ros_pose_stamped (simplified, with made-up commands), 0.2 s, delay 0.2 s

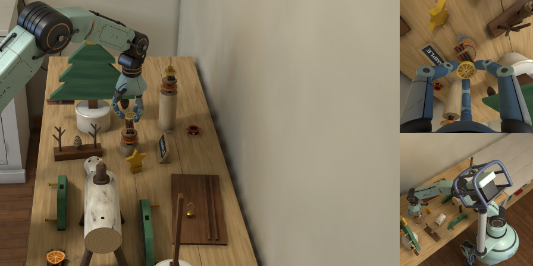R 428 396 139, 0 1 -100, -49 87 0, 37, tips 0 -27 146, 23 13 146, -23 13 146. Base. Camera 312 -1148 1147, 18 80 -57, 98 -16 8
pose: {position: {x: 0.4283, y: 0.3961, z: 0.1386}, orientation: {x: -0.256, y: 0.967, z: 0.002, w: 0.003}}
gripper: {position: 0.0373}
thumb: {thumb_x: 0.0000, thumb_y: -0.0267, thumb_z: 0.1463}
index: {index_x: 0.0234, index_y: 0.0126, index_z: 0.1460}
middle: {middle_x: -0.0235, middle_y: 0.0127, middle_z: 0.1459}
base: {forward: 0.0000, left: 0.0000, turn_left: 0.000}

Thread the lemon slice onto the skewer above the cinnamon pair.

pose: {position: {x: 0.4234, y: 0.3886, z: 0.1336}, orientation: {x: -0.256, y: 0.967, z: 0.002, w: 0.003}}
gripper: {position: 0.0225}
thumb: {thumb_x: 0.0000, thumb_y: -0.0207, thumb_z: 0.1443}
index: {index_x: 0.0179, index_y: 0.0080, index_z: 0.1438}
middle: {middle_x: -0.0172, middle_y: 0.0082, middle_z: 0.1436}
base: {forward: -0.0001, left: 0.0000, turn_left: 0.000}
